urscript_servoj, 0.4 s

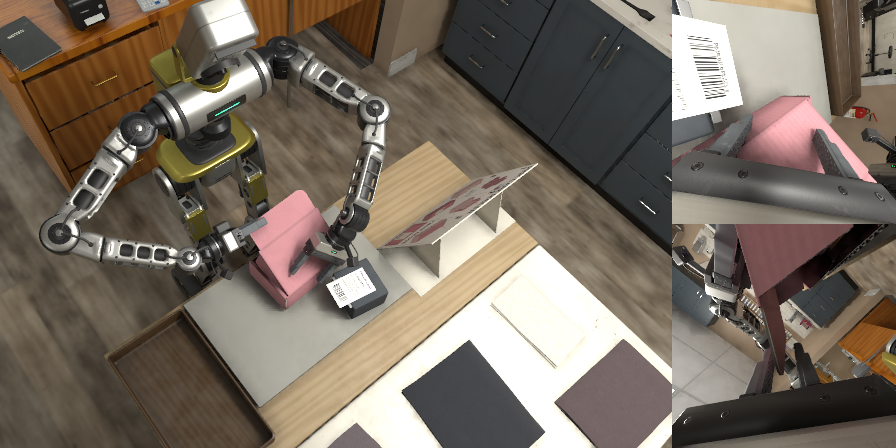R joints 59 69 -84 118 -8 37 17, 354 -81 210, 4 100 -8, -59 -4 -81, 28. L joints 85 22 -104 75 -53 43 4, 511 -39 108, -1 -68 -73, -48 -64 60, 84. Torso joints 467. Base. Camera 995 -516 1546, -33 38 -86, 64 76 9
servoj([1.0298, 1.2034, -1.4722, 2.0623, -0.1430, 0.6493, 0.2886]) # right
rq_move(191) # right
servoj([1.4863, 0.3765, -1.8142, 1.3029, -0.9312, 0.7524, 0.0783]) # left
rq_move(60) # left
set_torso([0.467])
set_base([0.000, 0.000, 0.0000])

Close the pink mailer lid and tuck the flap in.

servoj([1.0315, 1.1907, -1.4736, 2.0706, -0.1502, 0.6268, 0.2954]) # right
rq_move(255) # right
servoj([1.4867, 0.3756, -1.8158, 1.3032, -0.9325, 0.7533, 0.0792]) # left
set_base([0.000, 0.000, -0.0001])
